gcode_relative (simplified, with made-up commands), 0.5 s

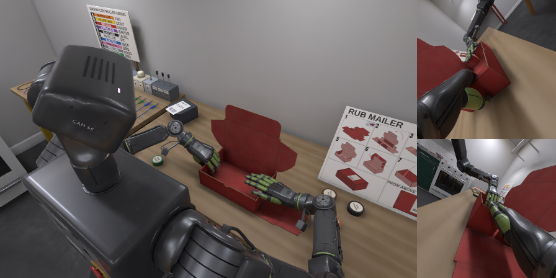R 450 -132 7, -7 55 -83, 10 83 55, 28, tips 51 106 74, 27 144 97, 4 154 102, -18 145 97, -40 123 85. L 465 121 22, 17 -23 -96, 2 97 -23, 5, tips 15 -44 124, 20 -64 124, 4 -64 123, -12 -65 121, -28 -69 109. Base. Camera -102 -349 797, 60 49 -64, 59 -80 -6

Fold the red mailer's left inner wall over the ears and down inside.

T1 G91 G1 X0.0 Y0.5 Z0.1 A0.0 B0.0 C0.0 S31.8
T1 M100 (thumb) 2.0 -0.3 -0.4
T1 M100 (little) 0.2 0.4 -0.3
T2 G91 G1 X-0.2 Y-1.6 Z-2.2 A7.1 B-0.2 C-0.1 S0.0
